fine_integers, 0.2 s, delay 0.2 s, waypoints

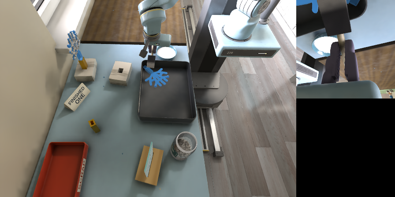R 308 -486 104, -15 2 -99, -13 -99 0, 9. Base. Camera 865 -498 614, -51 0 -86, -2 100 1
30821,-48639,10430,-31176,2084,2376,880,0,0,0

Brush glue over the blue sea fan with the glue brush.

25092,-46474,11920,-31241,-4115,2728,0,0,1,0
